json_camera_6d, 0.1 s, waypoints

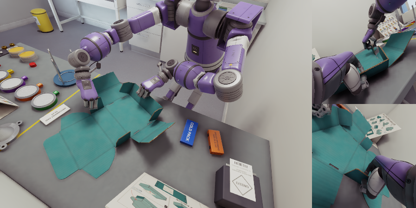R -303 17 686, -23 76 61, 56 61 -55, 0, tips 18 36 106, 20 51 106, 6 46 70, -10 40 59. L -76 -36 761, -45 71 55, 64 -17 75, 0, tips 18 -36 106, 19 -52 107, 6 -44 72, -10 -40 64. Base. Camera 1378, 8 -67 -74
{"right": {"position": [-0.303, 0.017, 0.686], "rotation": [0.794, -0.210, 0.571, 0.561, 0.614, -0.555], "gripper": 0.000, "thumb": [0.018, 0.036, 0.106], "index": [0.020, 0.051, 0.106], "middle": [0.006, 0.046, 0.070], "ring": [-0.010, 0.040, 0.059]}, "left": {"position": [-0.076, -0.036, 0.761], "rotation": [-0.625, -0.687, 0.370, 0.636, -0.174, 0.751], "gripper": 0.000, "thumb": [0.018, -0.036, 0.106], "index": [0.019, -0.052, 0.107], "middle": [0.006, -0.044, 0.072], "ring": [-0.010, -0.040, 0.064]}, "base": [0.000, 0.000, 0.000]}

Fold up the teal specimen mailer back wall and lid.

{"right": {"position": [-0.305, 0.016, 0.685], "rotation": [0.796, -0.207, 0.569, 0.557, 0.617, -0.556], "gripper": 0.000, "thumb": [0.021, 0.058, 0.091], "index": [0.023, 0.033, 0.093], "middle": [0.006, 0.046, 0.068], "ring": [-0.010, 0.042, 0.057]}, "left": {"position": [-0.088, -0.032, 0.745], "rotation": [-0.646, -0.678, 0.350, 0.702, -0.348, 0.622], "gripper": 0.000, "thumb": [0.021, -0.059, 0.090], "index": [0.024, -0.031, 0.090], "middle": [0.006, -0.044, 0.068], "ring": [-0.010, -0.041, 0.057]}, "base": [0.000, 0.000, 0.000]}
